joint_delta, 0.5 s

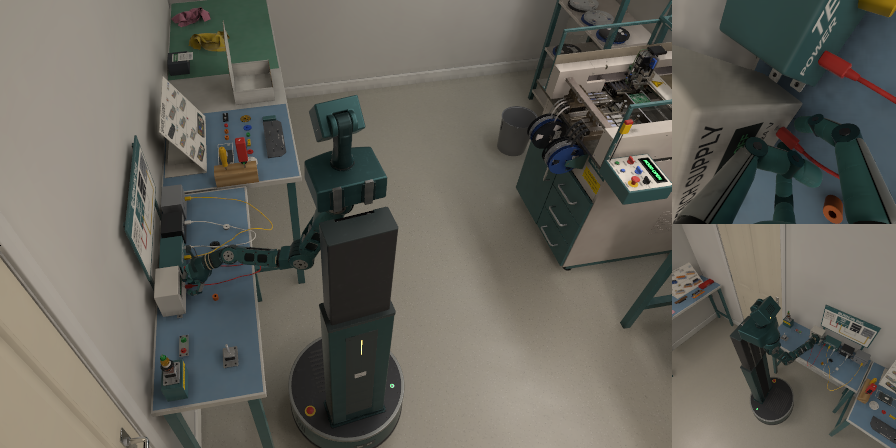R joints -67 16 75 43 -23 135, 258 547 900, 7 56 -83, -10 -82 -56, 33, tips 0 30 106, 20 12 152, -19 11 151. Torso joints 765. Base. Camera -1046 336 2606, 63 -18 -75, -30 -96 -1

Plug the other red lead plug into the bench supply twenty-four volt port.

R506474545482482520499t500500500i499499500m501499500
